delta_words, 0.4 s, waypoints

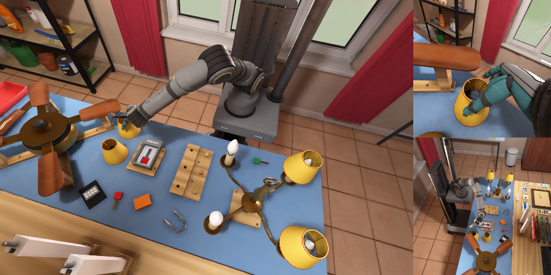R -312 666 522, -53 85 0, -1 0 100, 54, tips 13 -6 105, 13 85 105, 5 37 62. Base. Camera 1511, 5 83 55, 100 -6 0

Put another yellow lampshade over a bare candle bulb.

R left 2 down 2 tipaway 0 close 4t500505500i500495500m500500499 B500500500
